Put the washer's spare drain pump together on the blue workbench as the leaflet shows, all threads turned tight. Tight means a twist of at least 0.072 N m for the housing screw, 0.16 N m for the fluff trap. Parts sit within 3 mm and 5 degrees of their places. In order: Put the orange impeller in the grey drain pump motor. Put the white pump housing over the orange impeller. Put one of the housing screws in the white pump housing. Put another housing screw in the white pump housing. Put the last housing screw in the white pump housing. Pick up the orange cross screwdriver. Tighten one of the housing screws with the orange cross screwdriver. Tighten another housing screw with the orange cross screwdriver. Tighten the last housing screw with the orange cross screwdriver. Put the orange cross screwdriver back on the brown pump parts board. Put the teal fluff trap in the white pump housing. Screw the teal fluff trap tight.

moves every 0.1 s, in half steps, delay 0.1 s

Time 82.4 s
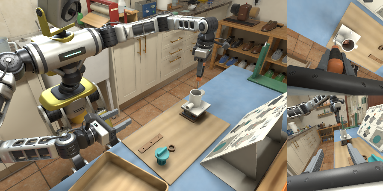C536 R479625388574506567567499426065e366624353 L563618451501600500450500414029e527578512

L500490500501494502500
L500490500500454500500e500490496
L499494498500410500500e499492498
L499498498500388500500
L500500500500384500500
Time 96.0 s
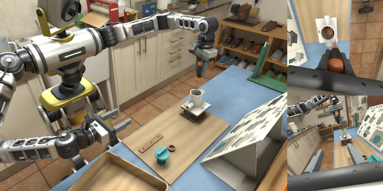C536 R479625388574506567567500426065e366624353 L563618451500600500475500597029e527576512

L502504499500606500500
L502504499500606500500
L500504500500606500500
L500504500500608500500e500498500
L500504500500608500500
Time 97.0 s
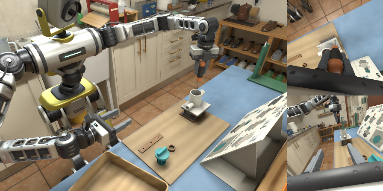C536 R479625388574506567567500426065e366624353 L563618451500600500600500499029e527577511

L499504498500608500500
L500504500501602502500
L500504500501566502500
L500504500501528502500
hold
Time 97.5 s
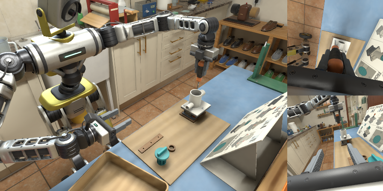C536 R479625388574506567567500426065e366624353 L563618451500600500566500425029e527577511

hold
L497504499500488500500
L497502499500472500500
L500500500501472502500e499492498
L500496500501480502500
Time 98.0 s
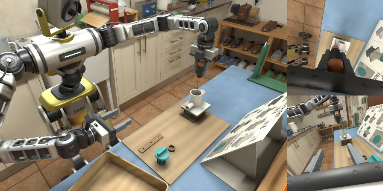C536 R479625388574506567567500426065e366624353 L563618451501600500574500433029e527577511

L498490501500488500500
L496482500500490500500
L491476500500474500500
L486476498500454500500
L479480498500432500500
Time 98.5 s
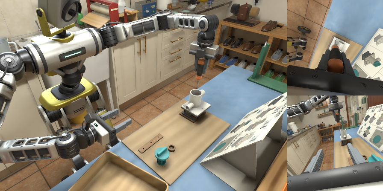C536 R479625388574506567567500426065e366624353 L562614450500600500586500449029e527575511

L473486499500414500500
L471492498501404502500e496496511
L471496498501400502500e494490511
L472496495500400500500e497496508
L472494491500400500500e499498503
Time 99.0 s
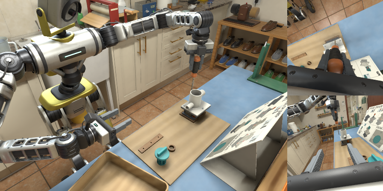C536 R479625388574506567567500426065e366624353 L556612450500600500598500520029e526574513

L476494485500398500500e500494496
L478494479500398500500e500492491
L479496478500398500500e501492488
L483496477500400500500e502488484
L489494474500400500500
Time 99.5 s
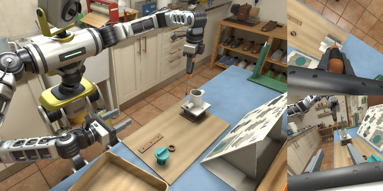C536 R479625388574506567567500426065e366624353 L549610446500600500542500591029e526573512

L493494470498398501500
L495496469498398501500
L496498471500402500500
L496500476500416500500e501486478
L497504479499434498500
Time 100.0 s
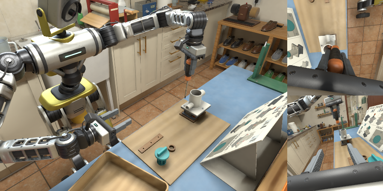C536 R479625388574506567567500426065e366624353 L547609438499600500452500588029e527570506

L499506487499456498500
L499506494500476500500
L499504498
L499502498500498500500
L500500500
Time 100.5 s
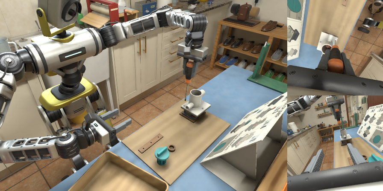C536 R479625388574506567567500426065e366624353 L546611435500600500424500565029e527569504

hold
hold
L500502500
L500508500
L498518501
L498524501
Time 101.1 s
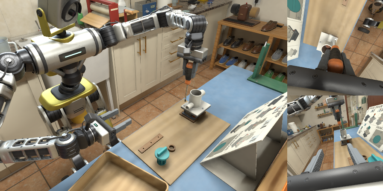C536 R479625388574506567567500426065e366624353 L546613435500600499424500565029e527570504

L500524500
L500522500
L500516500
L500510500500508500500
L500504500500548500500
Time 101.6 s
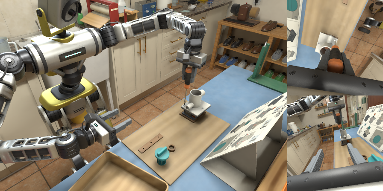C536 R479625388574506567567500426065e366624353 L546617435500600500424500565029e527572504

L500504500500590500500e500500500
L500504500500610500500
L500504500500616500500
L500504500500618500500
L502504499500616500500e501502497
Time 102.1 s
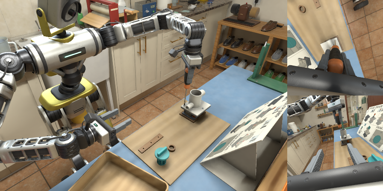C536 R479625388574506567567500426065e366624353 L546617435500600500511500599029e528573504

L502504499500616500500
L502504499500616500500
L500504500500616500500
L500504500500618500500e501504502
L500504500500618500500
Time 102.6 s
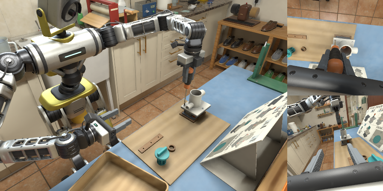C536 R479624388574506567567499426065e366624353 L546617435500600500593500538029e528574504

L502504499500616500500
L503504501500616500500e501506502
L503504501498616501500
L500504500498616501500e500504504
L500504500500616500500
